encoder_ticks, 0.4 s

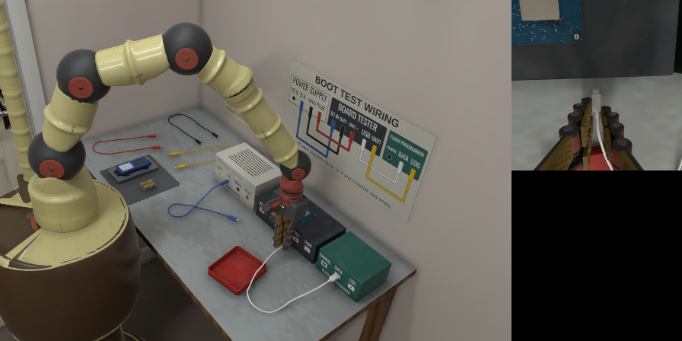R joints 21 23 39 82 0 36 -32, 580 -212 59, 0 0 -100, 20 -98 0, 11. Torso joints 243. Base. Camera -38 -1039 1065, 42 69 -59, 88 -47 8
2288,2312,2488,2979,2045,2459,1678,11,243,0,0,2048

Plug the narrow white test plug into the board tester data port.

2285,2320,2489,2972,2043,2450,1681,0,243,0,0,2048
